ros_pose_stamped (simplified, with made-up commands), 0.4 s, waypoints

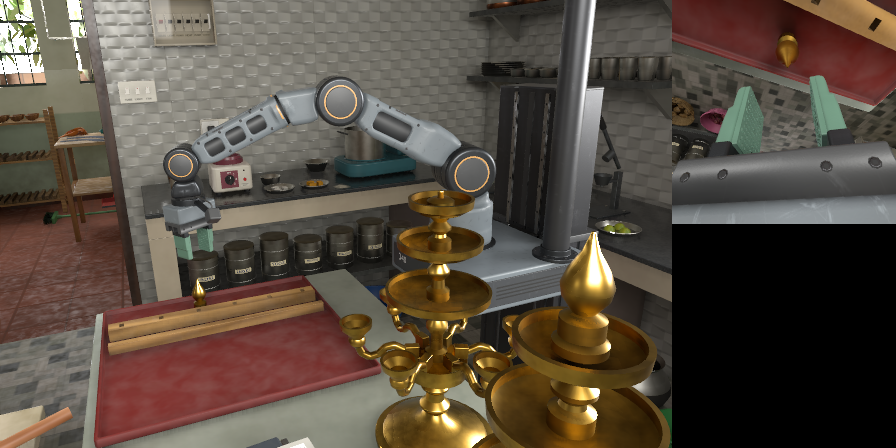R 631 -146 146, -2 0 -100, 86 51 -1, 44. Base. Camera 727 946 528, -34 -89 -31, -93 37 -3
pose: {position: {x: 0.6312, y: -0.1456, z: 0.1455}, orientation: {x: -0.495, y: -0.869, z: 0.002, w: 0.008}}
gripper: {position: 0.0440}
base: {forward: 0.0000, left: 0.0000, turn_left: 0.000}

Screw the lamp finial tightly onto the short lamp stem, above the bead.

pose: {position: {x: 0.6357, y: -0.1486, z: 0.0295}, orientation: {x: -0.483, y: -0.875, z: 0.001, w: -0.002}}
base: {forward: -0.0001, left: 0.0000, turn_left: 0.000}
